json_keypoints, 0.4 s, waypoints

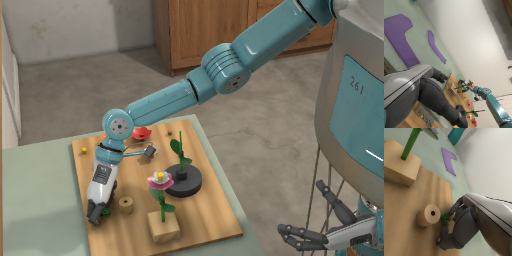R 632 -257 13, 11 -11 -99, 68 73 0, 20, tips 17 22 106, 17 71 108, 6 43 74. L 303 54 180, 31 -95 2, -88 -27 40, 96, tips 15 12 123, 21 -106 124, 4 -106 125. Camera 787 598 924, -33 -72 -62, -90 43 -1
{"right": {"points": [617.8, -244.2, 131.2, 617.8, -271.9, 12.7, 645.4, -242.4, 12.7], "thumb": [16.6, 22.0, 106.0], "index": [16.6, 71.2, 108.0], "middle": [6.0, 43.4, 74.1]}, "left": {"points": [266.3, 168.5, 177.5, 252.1, 38.5, 203.1, 353.7, 70.1, 156.8], "thumb": [15.2, 11.9, 123.1], "index": [21.2, -105.6, 124.3], "middle": [4.1, -106.1, 125.3]}}

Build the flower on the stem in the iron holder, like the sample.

{"right": {"points": [617.9, -244.0, 131.4, 620.4, -269.0, 12.9, 642.9, -244.9, 12.9], "thumb": [17.6, 27.0, 107.0], "index": [17.8, 65.2, 108.0], "middle": [5.8, 43.5, 73.7]}}
